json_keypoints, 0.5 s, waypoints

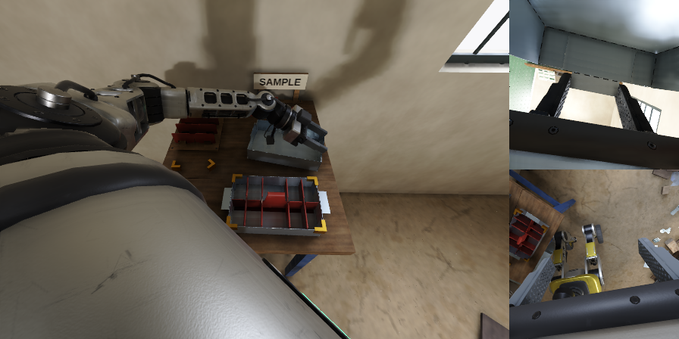R 338 -208 459, 0 0 -100, 0 -100 0, 110. L 529 170 62, 44 -78 -45, 87 49 0, 59. Base. Head 42 54. Camera 94 49 465, 44 40 -81, 67 -74 0
{"right": {"points": [337.9, -208.0, 578.6, 337.9, -142.9, 458.6, 337.8, -272.8, 458.5]}, "left": {"points": [475.7, 263.5, 116.2, 563.0, 189.6, 62.4, 494.4, 150.7, 62.4]}, "base": [0.0, 0.0, 0.000], "head": [0.738, 0.938]}

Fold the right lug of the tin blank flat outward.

{"right": {"points": [338.0, -207.9, 578.5, 338.0, -142.8, 458.6, 338.0, -272.8, 458.5]}, "left": {"points": [485.7, 249.1, 138.1, 557.6, 181.4, 63.4, 505.1, 152.2, 63.6]}, "base": [-0.1, 0.0, 0.000]}
